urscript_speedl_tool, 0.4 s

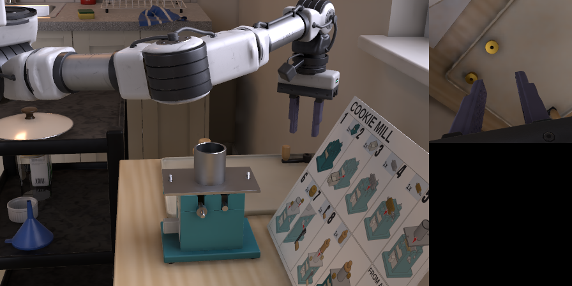R 190 385 1117, 0 100 1, -90 -1 43, 34. Base. Camera 554, 1 35 94, 100 -2 0

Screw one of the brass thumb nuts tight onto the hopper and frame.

speedl(in_tool([0.014, -0.025, 0.214, 0.00, 0.00, -0.02]), a=5)
rq_move(175)
set_base([0.000, 0.000, 0.000])
